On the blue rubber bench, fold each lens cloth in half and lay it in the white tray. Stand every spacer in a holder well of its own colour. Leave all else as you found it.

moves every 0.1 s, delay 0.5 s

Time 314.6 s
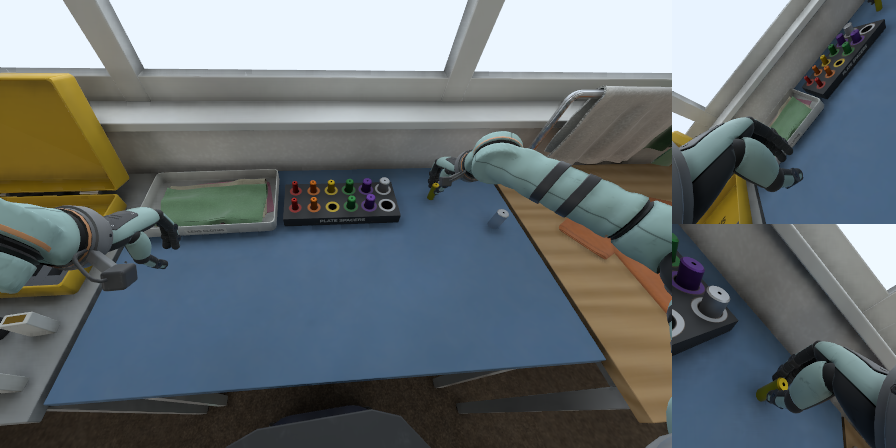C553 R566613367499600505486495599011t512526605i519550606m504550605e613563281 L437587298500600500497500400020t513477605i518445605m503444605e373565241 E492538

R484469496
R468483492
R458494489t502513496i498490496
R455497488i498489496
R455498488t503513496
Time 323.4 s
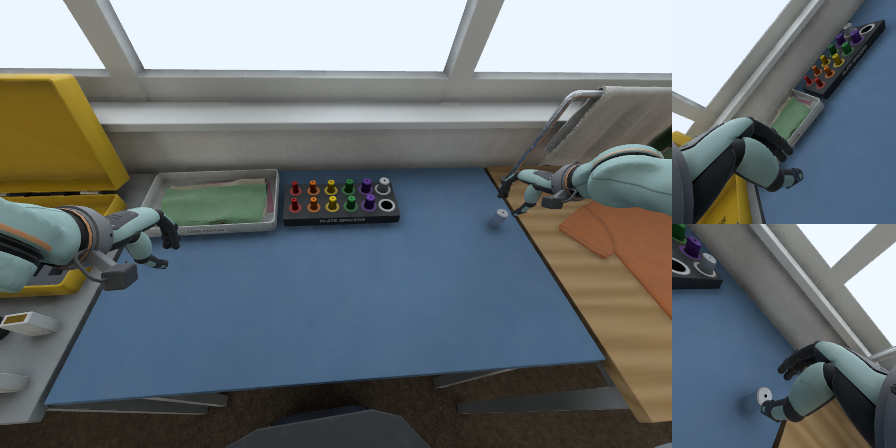C553 R601606345499600505485495599040t512513604i518566606m504565606e629537255 L437587298500600500497500400020t513477605i518445605m503444605e372566242 E492538

hold
R499498499
hold
Rt500503500i500497500m500496500
Rt500505500i500494500m500494500
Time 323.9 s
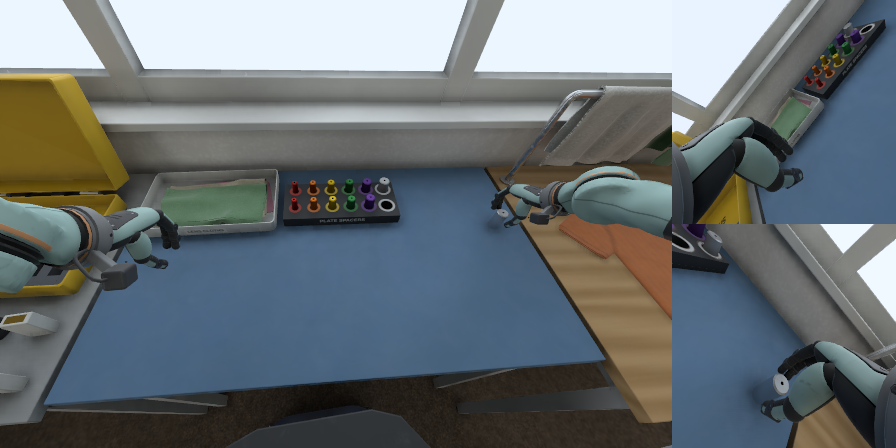C553 R601614345499600505486495599040t512513604i518566606m504565606e629541256 L437587298500600500497500400020t513477605i518445605m503444605e372565242 E492538

hold
Rt500505500i500494500m500494500
Rt500504500i500494500m500494500
Rt500504500i500494500m500494500
Rt500504500i500494500m500494500
Rt500504500i500498500m500494500
Rt500501500i500498499m500499499
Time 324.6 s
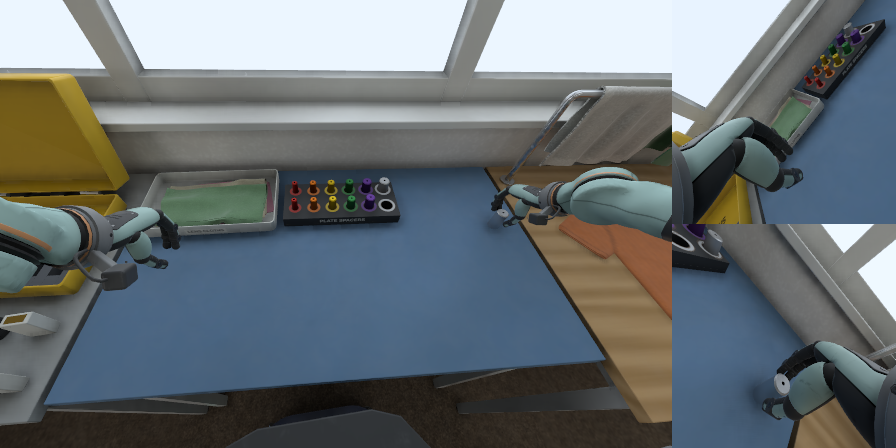C553 R601614345499600505486495599031t512517604i518560606m504560606e629541256 L437587298500600500497500400020t513477605i518445605m503444605e372565242 E492538

Rt501506499i500496499m500498499
Rt501510498i500493498m500498498
Rt501513497i500492498m500496498
Rt501512497
Rt501512497i499491498m500495499
